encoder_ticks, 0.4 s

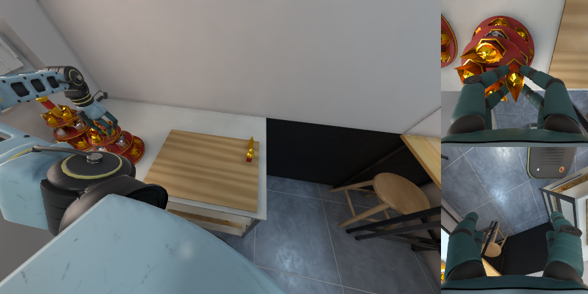R joints 137 102 -113 134 -80 112 126, 299 -367 1062, 0 0 -100, 0 100 0, 112, tips 19 -66 131, 19 66 131, -19 66 131, -19 -66 131. L joints 57 119 -81 82 -71 72 -105, 192 693 949, 0 0 -100, 41 -91 0, 15, tips 18 16 130, 19 -16 131, -19 -14 131, -19 16 131. Torso joints 703. Base. Head 36 52. Camera 112 45 1396, 50 36 -79, 59 -81 0
3603,3212,766,3575,1139,3328,3481,112,19,-66,131,19,66,131,-19,66,131,-19,-66,131,2693,3406,1123,2983,1243,2868,858,15,18,16,130,19,-16,131,-19,-14,131,-19,16,131,703,0,0,2048,2456,2639

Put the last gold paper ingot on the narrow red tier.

3603,3212,766,3575,1139,3328,3481,112,19,-66,131,19,66,131,-19,66,131,-19,-66,131,2696,3397,1101,2981,1244,2845,831,14,18,15,131,19,-14,130,-19,-12,130,-19,14,130,703,0,0,2048,2456,2640
